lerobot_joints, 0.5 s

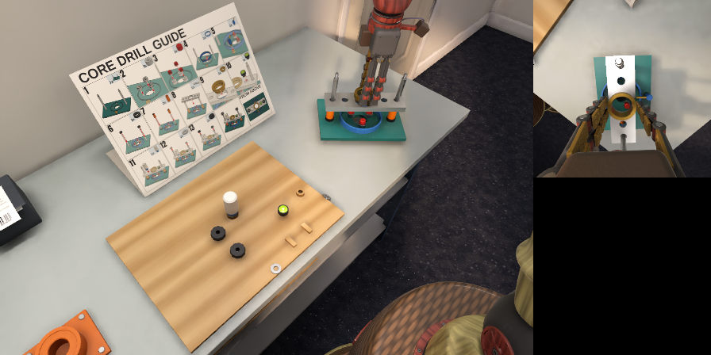R joints 38 24 21 81 1 55 -84, 540 -395 115, 1 1 -100, 71 -70 0, 56. Torso joints 130. Camera 170 294 700, 46 -42 -78, -69 -72 -1
{"j1.pos": 38.2, "j2.pos": 23.6, "j3.pos": 20.5, "j4.pos": 80.5, "j5.pos": 1.1, "j6.pos": 54.9, "j7.pos": -84.2, "grip.pos": 43, "t1.pos": 129.8}

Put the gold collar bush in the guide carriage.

{"j1.pos": 38.3, "j2.pos": 24.2, "j3.pos": 21.0, "j4.pos": 80.6, "j5.pos": 1.2, "j6.pos": 53.8, "j7.pos": -84.3, "grip.pos": 51, "t1.pos": 129.8}
